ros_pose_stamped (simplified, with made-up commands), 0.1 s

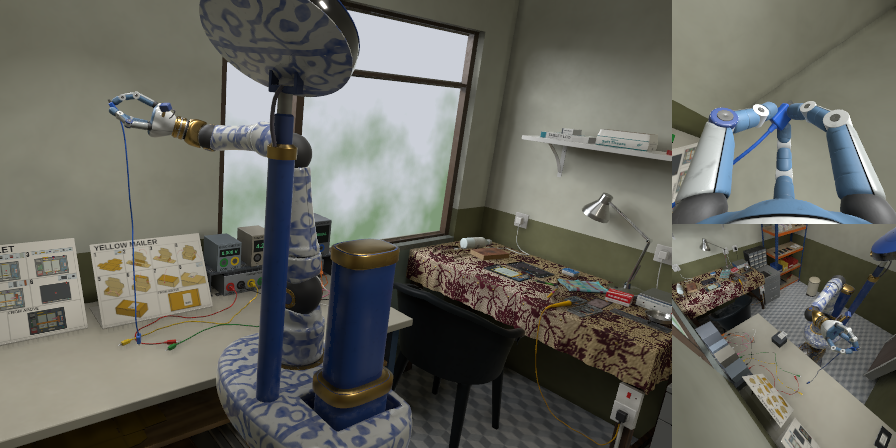R 517 299 722, 33 91 26, 78 -42 47, 15, tips 0 -17 145, 11 6 144, -14 8 144. Base. Camera -876 666 818, 75 -61 -26, -61 -79 9
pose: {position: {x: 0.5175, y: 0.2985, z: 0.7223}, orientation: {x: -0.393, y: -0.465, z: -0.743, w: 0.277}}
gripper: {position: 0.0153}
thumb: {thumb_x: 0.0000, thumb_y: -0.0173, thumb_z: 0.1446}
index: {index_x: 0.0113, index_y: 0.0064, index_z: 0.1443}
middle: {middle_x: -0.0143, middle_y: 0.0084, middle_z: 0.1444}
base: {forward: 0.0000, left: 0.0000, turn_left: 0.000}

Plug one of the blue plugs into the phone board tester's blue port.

pose: {position: {x: 0.5174, y: 0.2985, z: 0.7224}, orientation: {x: -0.393, y: -0.465, z: -0.743, w: 0.277}}
gripper: {position: 0.0001}
thumb: {thumb_x: -0.0020, thumb_y: 0.0027, thumb_z: 0.1336}
index: {index_x: 0.0073, index_y: 0.0016, index_z: 0.1419}
middle: {middle_x: 0.0035, middle_y: -0.0126, middle_z: 0.1284}
base: {forward: 0.0000, left: -0.0015, turn_left: 0.000}
